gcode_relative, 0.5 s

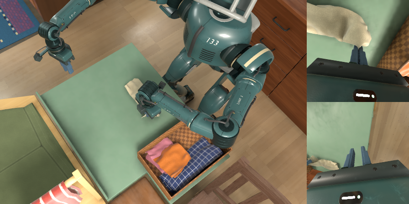R 587 -281 100, 0 26 -97, 25 -93 -25, 20. L 422 68 52, -1 0 -100, 0 100 0, 2. Base. Camera 734 437 1212, -28 -31 -91, -79 61 4

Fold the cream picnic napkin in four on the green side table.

T2 G91 G1 X25.8 Y-3.1 Z-27.3 A-0.4 B-0.1 C-15.3 S0.0
